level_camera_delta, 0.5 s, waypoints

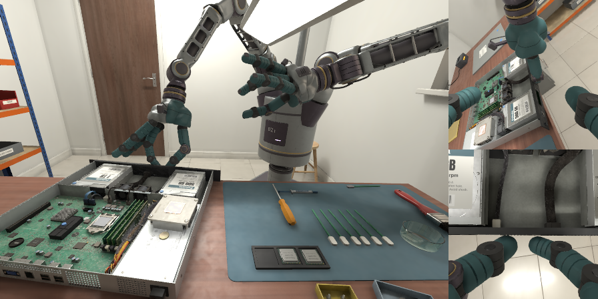R -208 316 661, -10 90 -43, -99 -7 9, 15, tips 0 -23 232, 37 159 211, 0 20 234, -37 164 206. L 87 93 708, -94 35 -5, 19 63 75, 119, tips 0 75 232, 37 -164 206, 0 -73 235, -37 -164 206. Camera 358, 1 36 93, 100 -4 0

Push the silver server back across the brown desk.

R469500437495494502501t500499502i500506494m500500500r500500500 L500500501500500500501t500500500i500500500m500500500r500500501
